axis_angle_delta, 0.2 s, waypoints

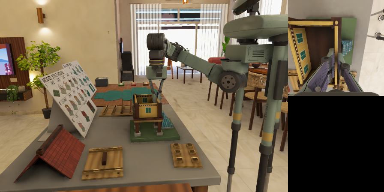R 625 114 149, 0 -1 -100, -100 -1 0, 5. Base. Camera 742 996 384, -7 -97 -24, -100 7 -2

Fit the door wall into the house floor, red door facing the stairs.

position: 0.0 0.0 -0.2; gripper: 0.0
base: 0.0 0.0 0.0
